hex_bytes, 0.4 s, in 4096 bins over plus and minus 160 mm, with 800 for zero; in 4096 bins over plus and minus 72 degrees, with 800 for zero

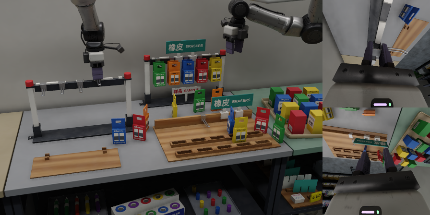R 313 425 1469, -1 100 0, 85 1 53, 36. L -251 485 1313, 0 100 0, 24 0 -97, 19. Base. Camera 1583, 0 43 90, 100 0 0

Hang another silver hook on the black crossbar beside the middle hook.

8008008008008008009D28007F8906800800800E2E800800800
